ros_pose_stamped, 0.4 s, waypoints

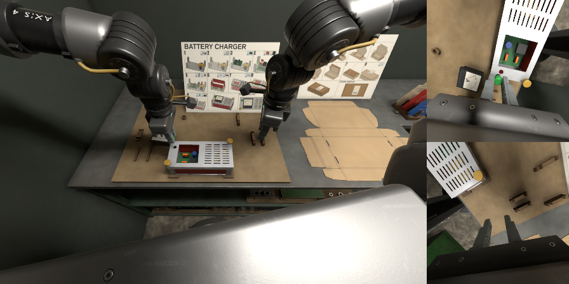R 388 -229 168, 0 0 -100, 89 -45 0, 29. L 442 69 147, 1 0 -100, -98 20 -1, 16. Base. Head -11 55. Camera 120 -13 544, 56 -11 -82, -19 -98 0
right_pose: {position: {x: 0.3883, y: -0.2292, z: 0.1683}, orientation: {x: -0.853, y: -0.523, z: -0.001, w: 0.000}}
right_gripper: {position: 0.0292}
left_pose: {position: {x: 0.4419, y: 0.0690, z: 0.1465}, orientation: {x: -0.631, y: 0.776, z: -0.005, w: 0.004}}
left_gripper: {position: 0.0164}
base: {forward: 0.0000, left: 0.0000, turn_left: 0.000}
head: {pan: -0.192, tilt: 0.960}

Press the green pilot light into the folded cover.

right_pose: {position: {x: 0.3888, y: -0.2294, z: 0.1676}, orientation: {x: -0.853, y: -0.523, z: -0.001, w: 0.000}}
left_pose: {position: {x: 0.4340, y: 0.0691, z: 0.1347}, orientation: {x: -0.631, y: 0.775, z: 0.000, w: -0.002}}
left_gripper: {position: 0.0005}
base: {forward: 0.0000, left: 0.0000, turn_left: 0.001}
